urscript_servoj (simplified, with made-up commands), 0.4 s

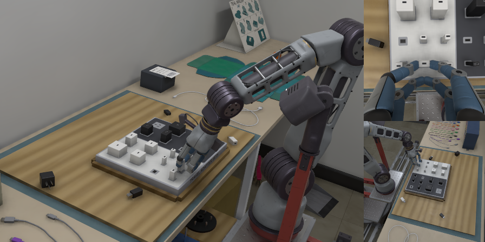R joints -46 -18 140 -20 47 148, 573 171 78, 33 -2 -94, 0 -100 2, 16, tips 19 -16 145, 18 16 146, -18 5 142, -18 -5 142. Torso joints 243. Base. Camera 108 1214 789, 39 -81 -45, -87 -48 11
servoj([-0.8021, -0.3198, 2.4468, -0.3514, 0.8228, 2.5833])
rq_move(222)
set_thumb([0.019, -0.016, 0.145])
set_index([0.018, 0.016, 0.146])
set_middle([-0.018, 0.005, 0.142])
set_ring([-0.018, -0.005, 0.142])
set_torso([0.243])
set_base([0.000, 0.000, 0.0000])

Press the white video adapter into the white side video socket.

servoj([-0.8047, -0.3115, 2.4614, -0.3554, 0.8054, 2.5938])
rq_move(253)
set_thumb([0.019, 0.010, 0.132])
set_index([0.018, -0.021, 0.125])
set_middle([-0.018, -0.020, 0.127])
set_ring([-0.018, 0.020, 0.126])
